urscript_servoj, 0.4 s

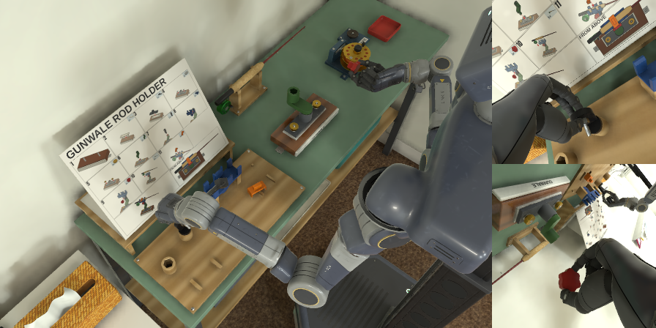R joints 72 -1 -13 100 -98 96 -3, 430 -334 200, 100 0 0, 0 97 -26, 19, tips 16 23 124, 15 69 125, 6 45 63, -10 43 56, -22 42 51. L joints 48 25 -32 87 23 -72 -14, 534 351 98, 0 0 -100, -100 0 0, 8, tips 14 -36 123, 24 -59 125, 6 -59 125, -10 -40 64, -21 -39 58. Torso joints 664. Base. Camera 22 683 1252, 35 -42 -83, -77 -64 0
servoj([1.2548, -0.0094, -0.2348, 1.7503, -1.7157, 1.6724, -0.0539]) # right
rq_move(205) # right
set_thumb([0.016, 0.023, 0.124]) # right
set_index([0.015, 0.069, 0.125]) # right
set_middle([0.006, 0.045, 0.063]) # right
set_ring([-0.010, 0.043, 0.056]) # right
set_little([-0.022, 0.042, 0.051]) # right
servoj([0.8455, 0.4407, -0.5665, 1.5099, 0.3997, -1.2535, -0.2498]) # left
rq_move(234) # left
set_thumb([0.014, -0.036, 0.123]) # left
set_index([0.024, -0.059, 0.125]) # left
set_middle([0.006, -0.059, 0.125]) # left
set_ring([-0.010, -0.040, 0.064]) # left
set_little([-0.021, -0.039, 0.058]) # left
set_torso([0.664])
set_base([0.000, 0.000, 0.0000])

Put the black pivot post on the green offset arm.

rq_move(246) # right
set_thumb([0.017, 0.052, 0.114]) # right
set_index([0.019, 0.041, 0.115]) # right
set_ring([-0.011, 0.044, 0.056]) # right
servoj([0.8428, 0.4492, -0.5643, 1.5175, 0.4016, -1.2662, -0.2434]) # left
rq_move(255) # left
set_thumb([0.018, -0.062, 0.111]) # left
set_index([0.021, -0.044, 0.119]) # left
set_middle([0.005, -0.045, 0.118]) # left
set_ring([-0.010, -0.040, 0.060]) # left
set_little([-0.020, -0.040, 0.054]) # left
